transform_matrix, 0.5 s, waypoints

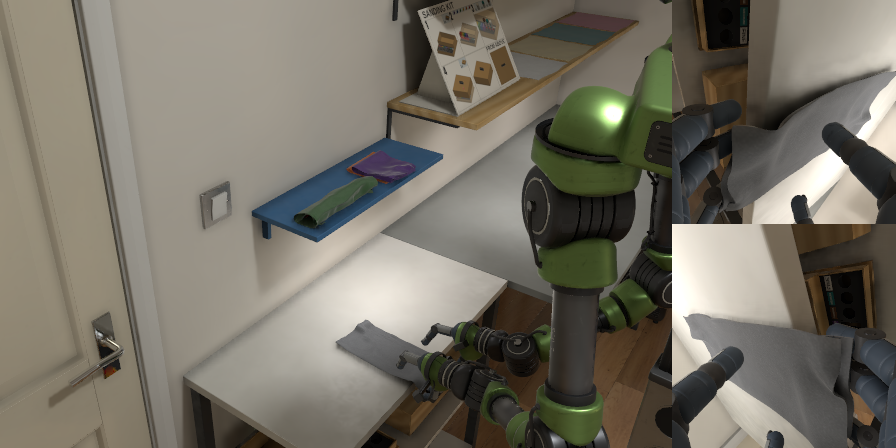R 417 -38 17, 69 9 -72, -72 16 -67, 58, tips 0 -38 146, 12 38 147, -12 37 147. L 416 61 16, 67 -22 -71, 74 12 66, 56, tips 0 36 146, 12 -38 147, -12 -36 147. Camera -189 1071 1093, 55 -67 -50, -76 -64 1
right matrix: -0.055 -0.724 0.688 0.417 -0.983 0.160 0.089 -0.038 -0.175 -0.671 -0.721 0.017; gripper: 0.058; thumb: 0.000 -0.038 0.146; index: 0.012 0.038 0.147; middle: -0.012 0.037 0.147
left matrix: 0.062 0.740 0.670 0.416 0.968 0.118 -0.220 0.061 -0.242 0.663 -0.709 0.016; gripper: 0.056; thumb: 0.000 0.036 0.146; index: 0.012 -0.038 0.147; middle: -0.012 -0.036 0.147

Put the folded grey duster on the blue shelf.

right matrix: -0.056 -0.724 0.688 0.413 -0.983 0.160 0.089 -0.037 -0.175 -0.671 -0.721 0.022; gripper: 0.046; thumb: 0.000 -0.030 0.145; index: 0.012 0.030 0.146; middle: -0.012 0.030 0.147
left matrix: 0.062 0.739 0.671 0.410 0.968 0.118 -0.220 0.060 -0.242 0.663 -0.708 0.022; gripper: 0.044; thumb: 0.000 0.028 0.145; index: 0.012 -0.032 0.147; middle: -0.012 -0.029 0.146
